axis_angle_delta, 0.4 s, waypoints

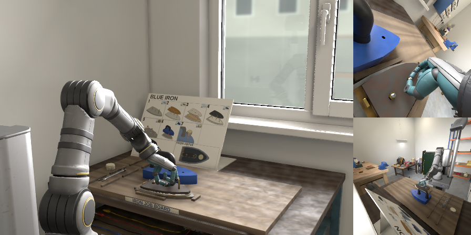R 474 -44 38, 1 -1 -100, 17 -98 1, 2, tips 15 28 91, 15 46 93, 6 38 53. Base. Camera -578 -574 498, 89 42 -19, 42 -91 -1

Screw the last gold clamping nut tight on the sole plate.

position: 0.0 0.0 0.0; rotation: -0.26 0.77 0.58 0.1; gripper: 0.0; thumb: 0.2 1.7 -0.9; index: 0.4 -1.7 -1.2; middle: 0.0 0.0 0.1
base: 0.0 0.0 0.0
